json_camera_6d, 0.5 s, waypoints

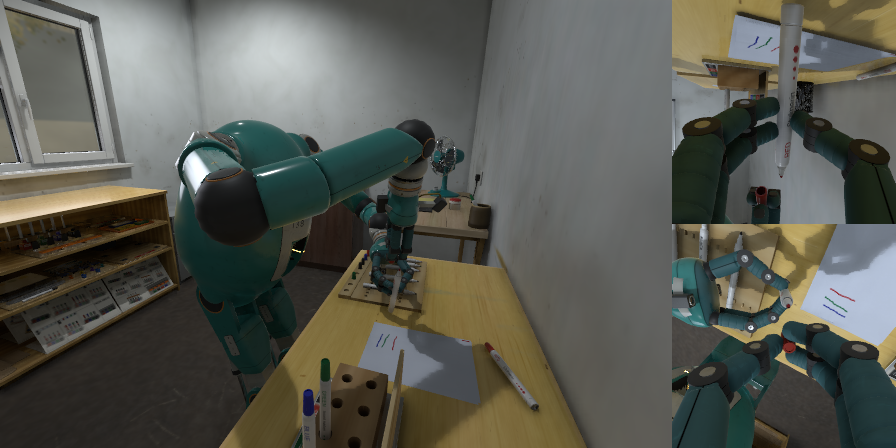R 120 57 630, -2 82 58, 7 58 -81, 0, tips 0 -9 146, 12 7 146, -12 8 147. L 136 146 704, 2 62 -79, 100 1 3, 7, tips 0 13 145, 12 -11 146, -12 -11 146. Base. Camera 428, 1 -96 -28
{"right": {"position": [0.120, 0.057, 0.630], "rotation": [0.997, -0.025, 0.072, 0.073, 0.579, -0.812], "gripper": 0.000, "thumb": [0.000, -0.009, 0.146], "index": [0.012, 0.007, 0.146], "middle": [-0.012, 0.008, 0.147]}, "left": {"position": [0.136, 0.146, 0.704], "rotation": [-0.025, 0.786, 0.618, 1.000, 0.008, 0.031], "gripper": 0.007, "thumb": [0.000, 0.013, 0.145], "index": [0.012, -0.011, 0.146], "middle": [-0.012, -0.011, 0.146]}, "base": [0.000, 0.000, 0.000]}

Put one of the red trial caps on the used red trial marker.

{"right": {"position": [0.137, 0.066, 0.630], "rotation": [1.000, -0.006, 0.020, 0.020, 0.589, -0.808], "gripper": 0.001, "thumb": [0.000, -0.005, 0.144], "index": [0.012, 0.006, 0.147], "middle": [-0.012, 0.004, 0.145]}, "left": {"position": [0.133, 0.157, 0.704], "rotation": [-0.022, 0.790, 0.613, 1.000, 0.006, 0.028], "gripper": 0.000, "thumb": [0.000, -0.011, 0.133], "index": [0.012, 0.009, 0.136], "middle": [-0.012, 0.009, 0.136]}, "base": [0.000, 0.000, 0.000]}
